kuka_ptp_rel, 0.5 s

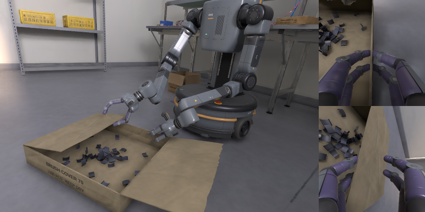R joints 27 11 -58 60 -28 -52 108, 784 -92 182, 77 -21 -60, 46 -47 75, 65, tips 22 -42 176, 22 41 176, -22 41 176, -22 -41 176. L joints -2 3 -11 81 51 -54 16, 580 40 74, 35 -68 -65, -89 -45 0, 0, tips 22 7 175, 22 -11 175, -22 -11 175, -22 7 175. Torso joints 157. Camera 1143 796 611, -58 -74 -35, -80 59 7

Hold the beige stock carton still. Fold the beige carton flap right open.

R: PTP_REL {A1 1.32, A2 9.52, A3 3.45, A4 18.06, A5 10.13, A6 -7.42, A7 -15.35}
R: GRIP(62.9)
R: SET_thumb({thumb_x 0.0, thumb_y 1.2, thumb_z 0.1})
